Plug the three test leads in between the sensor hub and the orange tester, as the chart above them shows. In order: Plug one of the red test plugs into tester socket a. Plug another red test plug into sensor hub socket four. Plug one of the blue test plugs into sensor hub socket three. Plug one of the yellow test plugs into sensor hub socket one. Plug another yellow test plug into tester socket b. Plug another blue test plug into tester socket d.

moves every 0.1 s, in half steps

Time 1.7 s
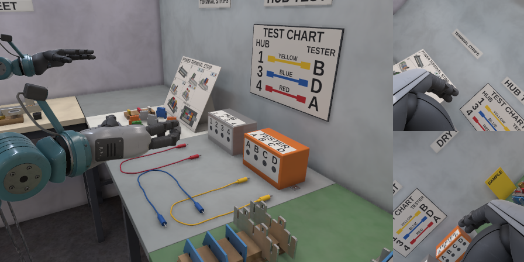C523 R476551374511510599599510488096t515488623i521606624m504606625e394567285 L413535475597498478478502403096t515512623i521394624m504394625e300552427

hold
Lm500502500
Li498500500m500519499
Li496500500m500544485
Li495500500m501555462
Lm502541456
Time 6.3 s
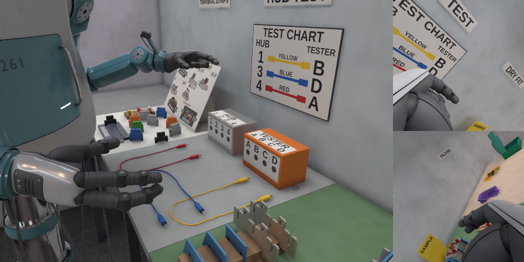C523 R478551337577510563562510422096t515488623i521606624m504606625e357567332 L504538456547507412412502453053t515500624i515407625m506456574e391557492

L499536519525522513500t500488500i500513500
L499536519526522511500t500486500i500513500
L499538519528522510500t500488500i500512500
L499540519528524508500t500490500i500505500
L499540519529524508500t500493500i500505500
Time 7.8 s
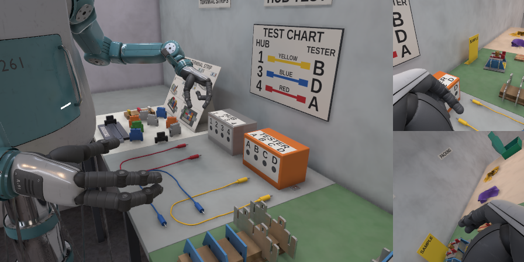C523 R478551337577510563562510422096t515488623i521606624m504606625e357567332 L501573471489579440402502520019t515477624i516430625m506456574e412536522

L498540515529522493500
L496540514529522491500
L496540514529524491500
L496542514528524489500
L496542514528522489500
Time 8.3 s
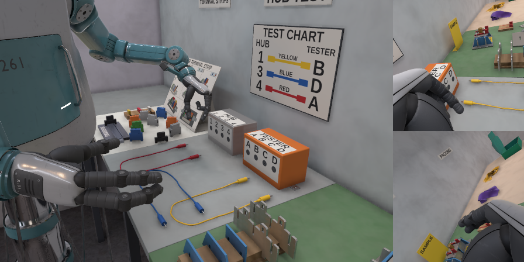C523 R478551337577510563562510422096t515488623i521606624m504606625e357567332 L500585476486593466409502541020t515478624i516429625m506456574e417533524

L496542514528522488500
L496540514527524486500
L494540514525524486500
L494542516525522484500
L494544514524522482500
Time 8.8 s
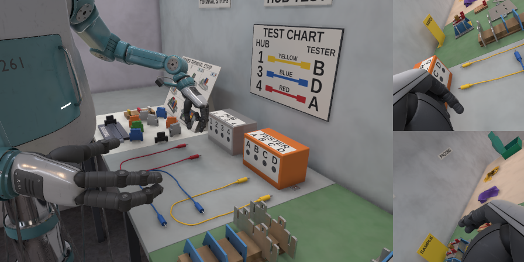C523 R478551337577510563562510422096t515488623i521606624m504606625e357567332 L499597481495599491420501560020t515478624i516429625m506456574e418532524

L494544514524524482500
L492542515523524480500
L492542515521522479500
L492544515521522479500
L493544517521524479500
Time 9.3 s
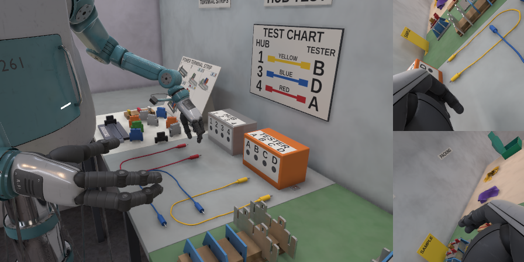C523 R478551337577510563562510422096t515488623i521606624m504606625e357567332 L498608485513598511435500576020t515478624i516429625m506456574e416534523

L493544517518524478500
L493544517518522476500
L492540515517520478500
L491534513513518481500
L495526510508514485500
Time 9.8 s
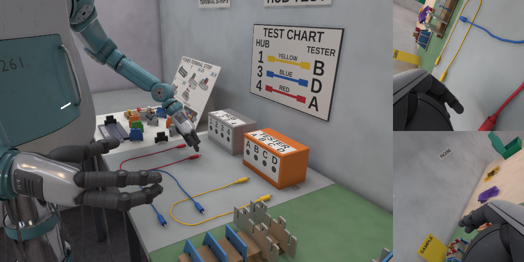C523 R478551337577510563562510422096t515488623i521606624m504606625e357567332 L497618489533592520449500586020t515478624i516429625m506456574e414534523

L496518507505510490500
hold
hold
L500500500
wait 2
L501512498t500497500i499503500
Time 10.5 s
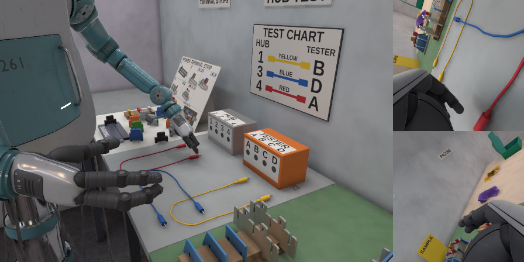C523 R478551337577510563562510422096t515488623i521606624m504606625e357567332 L496620490538590521453500588020t515478624i516429625m506456574e415533524

L501526496499498498500t500492499i500506499
L501532498t500498500i500501500
L499530498t500496499i500504499
L500522500t501488497i501512497m500500497
L500516500t500499500i500501500m500500501
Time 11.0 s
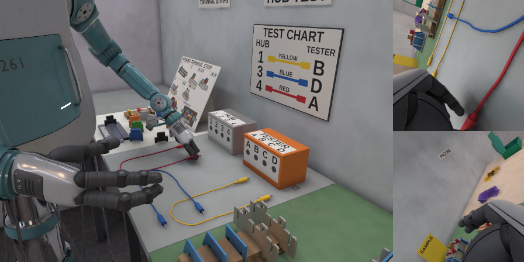C523 R478551337577510563562510422096t515488623i521606624m504606625e357567332 L496627490539590521452500588008t515470623i516436624m506456573e418536522

L500510500t501494499i501505499m500500499
L500508500t499508502i499493502m500500502
Lt500509502i499494502
Lt500510502i499492502
Lt501509502i499492502
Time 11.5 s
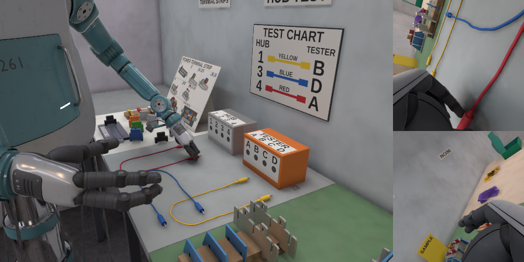C523 R478550337577510563562510422096t515488623i521606624m504606625e357567332 L497628490539590521452501588009t514471624i516437624m506457574e420535522

Lt502507501i499491502
Lt502499501i499498501
L498506501t502493500i500503501
L498504501i501504500
Lt502492500i501506500
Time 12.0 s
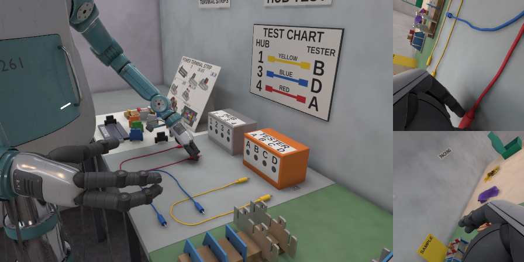C523 R478551337577510563562510422096t515488623i521606624m504606625e357567332 L497628490539590521452501588009t514470625i515435626m506457574e420535522

Lt501493500i501508500
Lt501494500
Lt501493499i501509499
L497502503t500499499i501509499
L497496503t501493498i502511497m500500499
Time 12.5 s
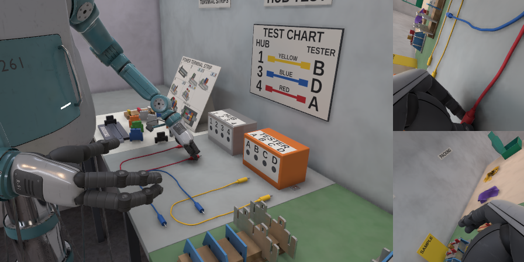C523 R478551337577510563562510422096t515488623i521606624m504606625e357567332 L496627490539590521452501588002t515466625i515441627m506457574e419535522

L498484501t502487495i503516494m500500497
L500472500i502512495
L500470500t501489497i501507497m500500497
L500472500i501508497m500500497
L500482500m500500497
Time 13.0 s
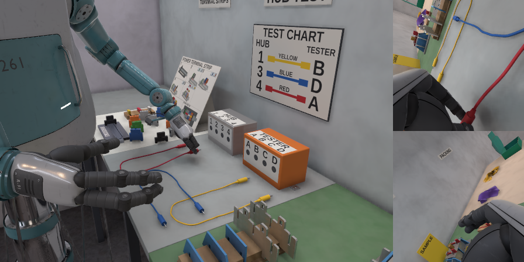C523 R478550337577510563562510422096t515488623i521606624m504606625e357567332 L496621490539590521452500588001t515465625i516441626m506456570e415534523

Lt501491497m500500497
hold
Lm500500497
L502498499
L511484495m500500497
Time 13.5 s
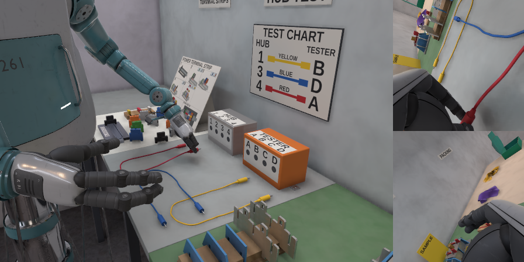C523 R478551337577510563562510422096t515488623i521606624m504606625e357567332 L497620490539590521452500588001t515465624i516441626m507456566e415534523

L521468487
L536456475
L554448463
L571454450
L578470439
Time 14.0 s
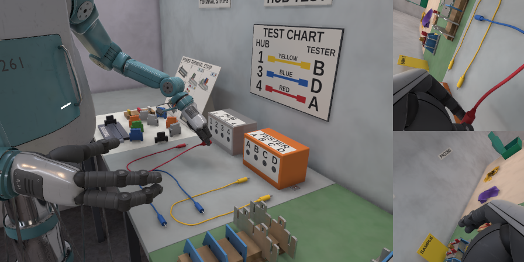C523 R478550337577510563562510422096t515488623i521606624m504606625e357567332 L510609480539590521452500588001t515465624i516441626m507456565e419539520

L583486436500502500500e570552454
L586496437
L583512450t501489497i502511497m500499499
L576524467t501488496i502512496
L555528488t501486496i502514495m500499499
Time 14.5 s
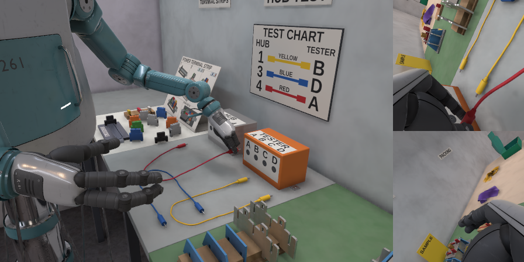C523 R478551337577510563562510422096t515488623i521606624m504606625e357567332 L531611467539590520453500588001t515465624i516442626m507455564e438550507

L534526502t501485495i502516494
L517516507t502483494i503517494m500500499
Lt501488496i502512496
Lt501491498i501508498
L500500500
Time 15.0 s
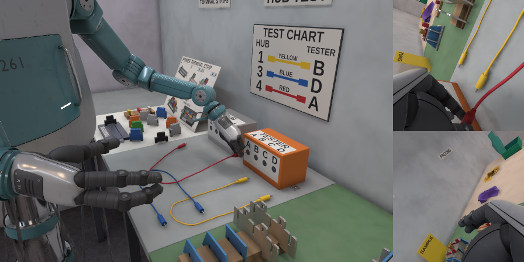C523 R478551337577510563562510422096t515488623i521606624m504606625e357567332 L535614468539590520453500588002t515465624i516441626m507455563e442551504

hold
L502500501501498502500i501510497m500500501
L505500503
L507500504499498502500
L507500504
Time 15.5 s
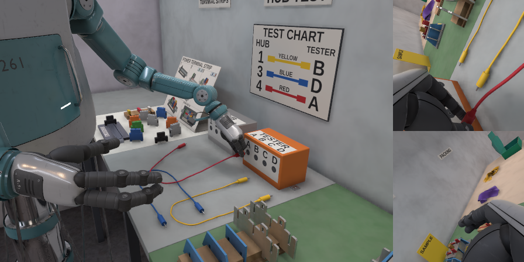C523 R478551337577510563562510422096t515488623i521606624m504606625e357567332 L536614469538590521452500588002t515465625i516441626m507455564e443551504

L507500504
L507500504
hold
L502500501
hold
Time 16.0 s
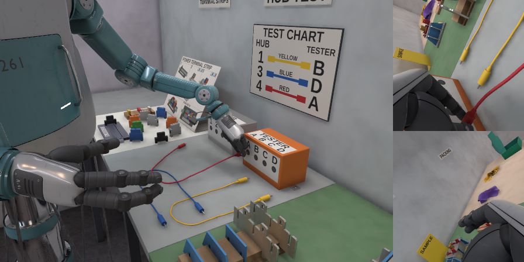C523 R478551337577510563562510422096t515488623i521606624m504606625e357567332 L537614469537590520452500588002t515465625i516441626m507455564e444551503

hold
L503500503t501490496i502511496
L506498505t502485494i503516494
L509498508t503479492i504521492
L511500509t503475491i504524490
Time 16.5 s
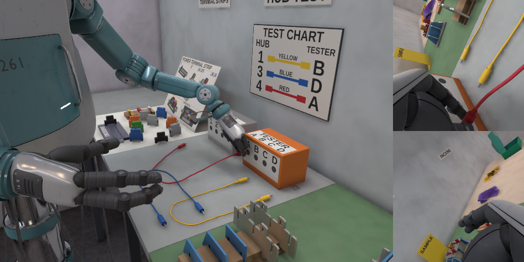C523 R478551337577510563562510422096t515488623i521606624m504606625e357567332 L538614470537591520452500588001t516464624i518442626m507455564e445550503

L514500511t503473489i504527488m500500499
L516500512t503471487i503530485
L517498516t503468485i505533483
L518498518
L515500516t503469485
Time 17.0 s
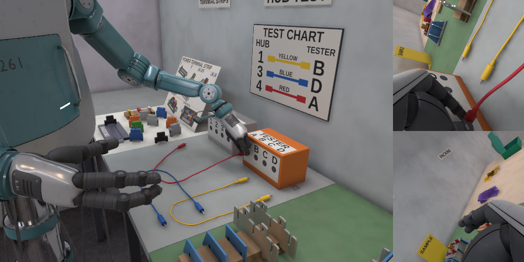C523 R478551337577510563562510422096t515488623i521606624m504606625e357567332 L540614471537591520453500588000t516463624i517442626m507455563e447550503

hold
hold
hold
L504500507t502471486
L499500502i505532484
L498500501
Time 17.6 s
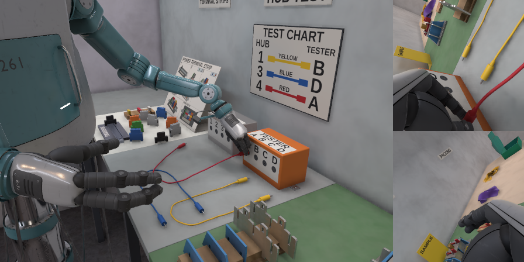C523 R478551337577510563562510422096t515488623i521606624m504606625e357567332 L539614471537591520452500588000t516463624i517442626m507455563e447550503

L496500499t503472487i505531484
hold
hold
Lt503479492i504524490
L496496499t501493498i501508498
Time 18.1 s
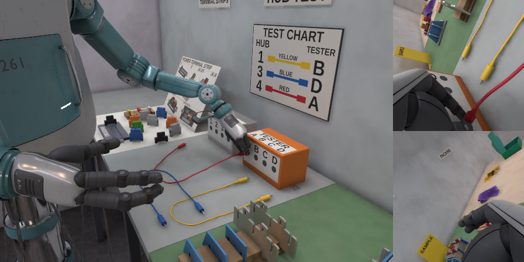C523 R478551337577510563562510422096t515488623i521606624m504606625e357567332 L539614471538590520452500588000t515463624i516442626m507455563e446550503

L491482497t500501500i501500500
L482464497i501499500
L466454506500496500500t500503500i500497500
L452452521500492500500t500507500i499493499m500501504e449484540
L437466540500488500500t500512500i499490499
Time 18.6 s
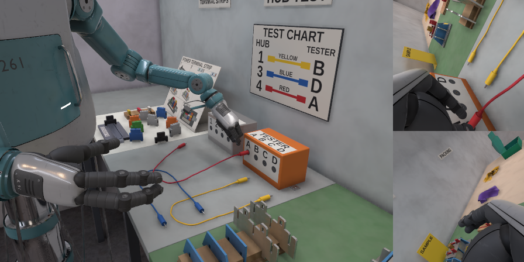C523 R478551337577510563562510422096t515488623i521606624m504606625e357567332 L531604473537590522449500586005t515467624i516438626m507456565e439547510

L427484557500484500500t500512500i499490499m500501508
L425500564500482500500m500500505
L425510564502482499500m499499504
L425516564502484499500m499500502e414488513
L426518566500484500500m500501503e414488505
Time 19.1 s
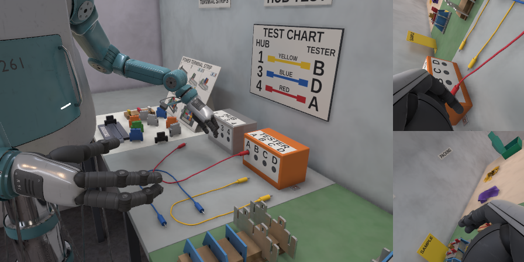C523 R478551337577510563562510422096t515488623i521606624m504606625e357567332 L511605491534590528436500577019t515477624i515429625m506456572e418542518

L426522566500482500500m500500502e419486501
L425526564500482500500m500500502e424484498
L427530564502482499500
L430534560502484499500
L439540554500486500500
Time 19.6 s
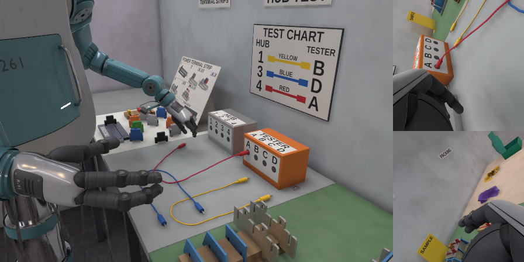C523 R478551337577510563562510422096t515488623i521606624m504606625e357567332 L491613508529590533425501566019t515477624i515429625m506457574e398537518

L449542546500488500500
L464538532501490502500
L477530520
L488518510
hold
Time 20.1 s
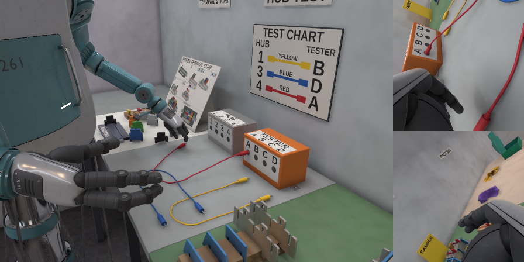C523 R478551337577510563562510422096t515488623i521606624m504606625e357567332 L484620514527590534421500562019t515477624i515429625m506457574e395535518

hold
hold
L502512499500498500500t501496500i500504500
L502526499
L499532498502498499500t500496500
L499528498t500497500i500504500
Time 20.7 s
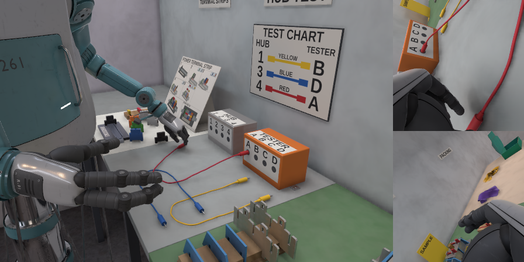C523 R478551337577510563562510422096t515488623i521606624m504606625e357567332 L484624514526590535421500561014t515474624i515432625m506457574e396538516

L499522498t500497500i500504500
L501516502i500504500
Lt500497500i500504500
L500504500t500497500i500504500
L498504501t500497500i500504500
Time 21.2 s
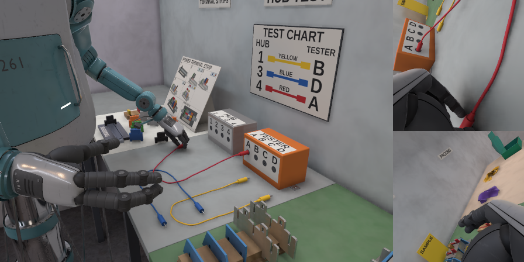C523 R478551337577510563562510422096t515488623i521606624m504606625e357567332 L484628514527590535420500561008t515469624i515437625m506457574e397539515

Lt500497500i501505500
L497500503t500497500i501505500
L497494503t500497500i501506500
L498484501t500496500
L502472499t500496499i500505498
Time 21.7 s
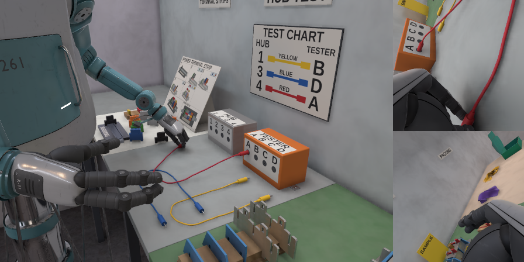C523 R478551337577510563562510422096t515488623i521606624m504606625e357567332 L484626514527590535420500561003t515467625i516442626m506457574e396539516

L500468500t501491497i502510496m500500497
L500472500t501494498i501507497
L500482500t501492498i501507498m500500497
Lm500500497
Lm500500497
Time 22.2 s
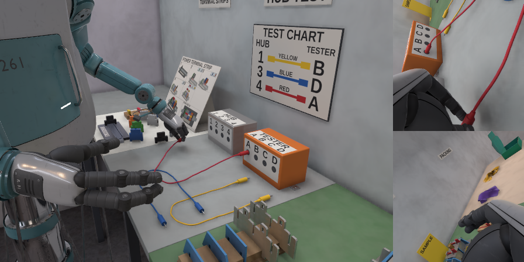C523 R478551337577510563562510422096t515488623i521606624m504606625e357567332 L484620514526590535420500561002t515466624i516443626m506456571e394537516

hold
L502498499m500500497
L509486495500504500500
L517470489500508500500
L534456480500514500500m500500497
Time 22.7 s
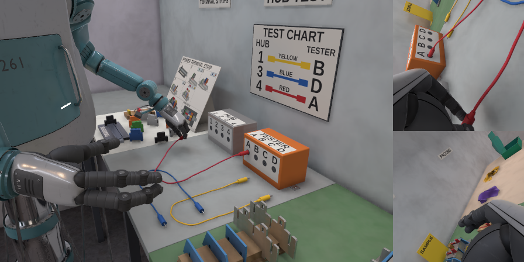C523 R478551337577510563562510422096t515488623i521606624m504606625e357567332 L487616512528590534423500564002t515466624i516443626m506456567e395535518

L549448469498518501500e538476528
L564454456498524501500
L574468447500530500500
L580484441500534500500
L580498441498534501500
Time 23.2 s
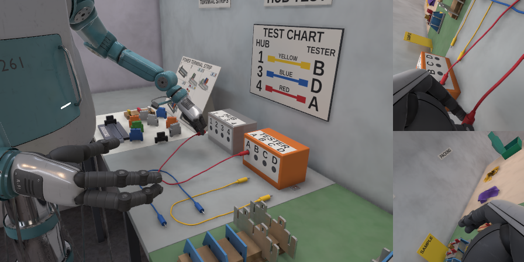C523 R478551337577510563562510422096t515488623i521606624m504606625e357567332 L505608499535590525442500581002t515466624i516443626m506456564e414529526

L579514456498530501500t500491497i501509497m500499499e628468510
L571524479500524500500t501489497i502510497e600492493
L552526499499516498500t501488496i502512496m500499499e553522482
L531526505499508498500t501487496i502513495
L513518502500504500500t501485495i502515494m500500499
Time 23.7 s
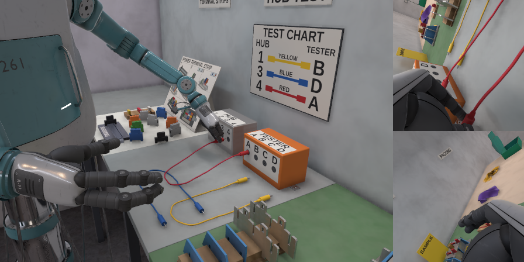C523 R478551337577510563562510422096t515488623i521606624m504606625e357567332 L520614495539590520455500589001t515465624i516443625m506455563e434530524

Lt501490497i502510497
Lt501493498i501506498
hold
hold
Lm500500501
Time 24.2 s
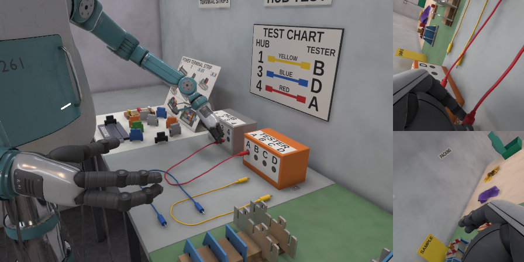C523 R478551337577510563562510422096t515488623i521606624m504606625e357567332 L520614495539590520456500590002t515466624i516442626m506455563e435531523

L502500501498498501500
L505500503498496501500
L507500504
L508500506501498502500
L507500504
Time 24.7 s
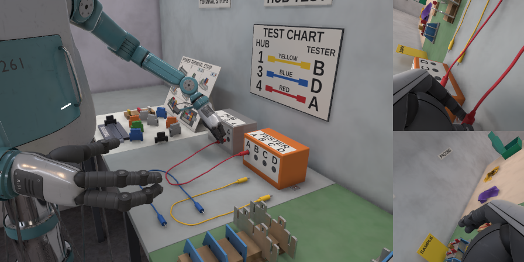C523 R478551337577510563562510422096t515488623i521606624m504606625e357567332 L521614496538590520454500589002t515466624i516442626m506455564e435532523

L509500503500500500500
L507500504
hold
hold
Lt501492497i501509497
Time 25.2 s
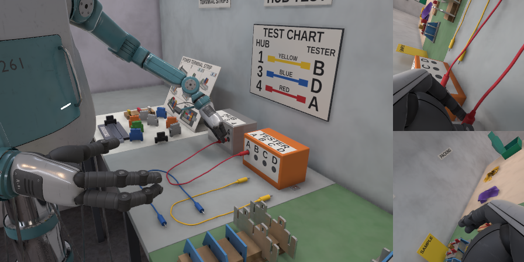C523 R478551337577510563562510422096t515488623i521606624m504606625e357567332 L522614497538590520454500589002t515466624i516442626m506455564e436532522

Lt501490497i502511497m500500499
L502500501t502483494i503517493m500501500
L505500503t503474489i505526488
L507500504t504469486i506530484
L511500507m500499500
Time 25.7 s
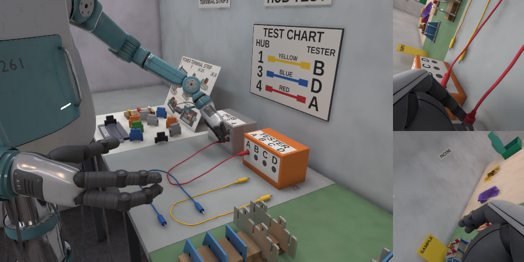C523 R478551337577510563562510422096t515488623i521606624m504606625e357567332 L523614497538590520454500589000t516465624i516444625m506456564e436533522

L512502511m500499499
L514502512
L519500513
L522498517
L519502515
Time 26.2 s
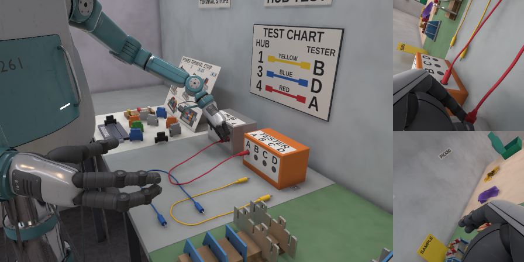C523 R478550337577510563562510422096t515488623i521606624m504606625e357567332 L525614498537591519454500589000t517464624i516444625m507455563e437535520

L515502514
L515502514
hold
hold
L507502508t501472487
L501502502
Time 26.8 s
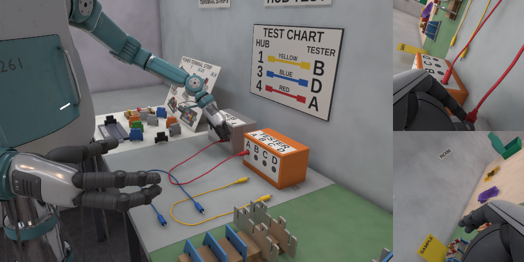C523 R478551337577510563562510422096t515488623i521606624m504606625e357567332 L525614498538591519454500589000t517464624i516444625m507455563e437535520

L498502499t501473488i505528486
L495502497
hold
hold
L496500499t502480492i503521491
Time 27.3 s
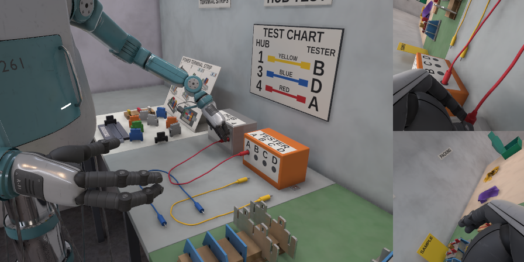C523 R478551337577510563562510422096t515488623i521606624m504606625e357567332 L525614498538590520454500589000t516464624i517444625m507455563e437534521

L496496499t501493498i501507498
L490482495t500501500i499500500
L483466486500504500500t500502500i499499499
L476456470500514500500t500505501i499495500m500500501
L473456452500524500500t500509501i499490500m500500502
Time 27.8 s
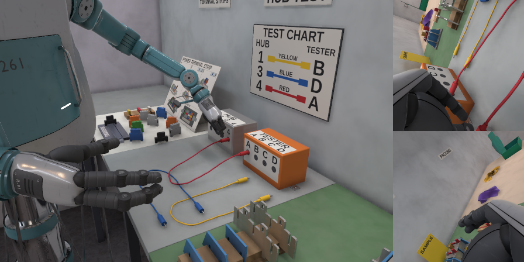C523 R478550337577510563562510422096t515488623i521606624m504606625e357567332 L521607495539590518458500591001t516465624i517443625m507455563e436527525

L476468440500532500500t499513501i498486501m500501507
L479482435499538502500t499510500m500501504e508498498
L480492433499538502500m500501507
L482498434500538500500t500502500i500498500
L482504434500540500500m500500505
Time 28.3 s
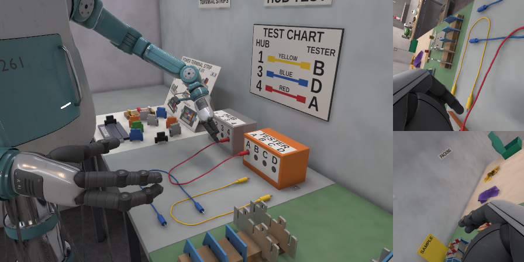C523 R478551337577510563562510422096t515488623i521606624m504606625e357566332 L516603477542591505489500599019t515477624i515429626m507457571e438526525

L483504436498540501500
L483506436498538501500
L483508436500538500500
L483510436501538502500
L483512436501538502500
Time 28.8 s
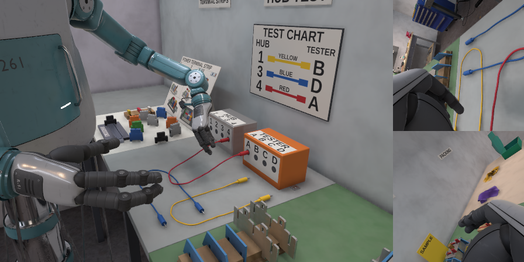C523 R478551337577510563562510422096t515488623i521606624m504606625e357566332 L511605458540591488528500596020t515477624i515429626m507456574e442535518

L485512436500538500500
L485512436500538500500
L483514436501538502500
L482514434501538502500
L484516434500538500500
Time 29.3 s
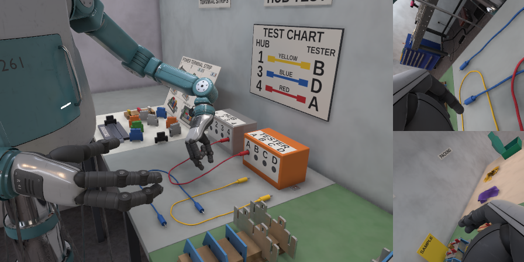C523 R478551337577510563562510422096t515488623i521606624m504606625e357566332 L506608441534591477557500582020t515477624i515429626m507456574e450543508

L485518436500538500500
L485522436500538500500
L485524436501538502500
L486528439501536502500
L488532445500532500500
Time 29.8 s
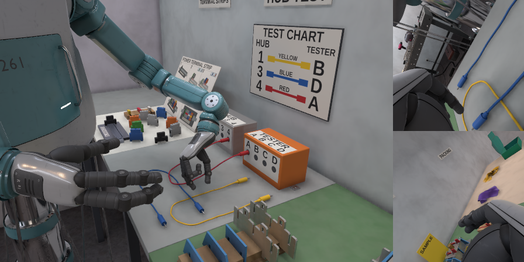C523 R478551337577510563562510422096t515488623i521606624m504606625e357566332 L502615422522591466584500555020t515477624i515429626m507456574e459550492

L489532457500524500500
L493528469500518500500
L495516485
hold
L501500502500500500500
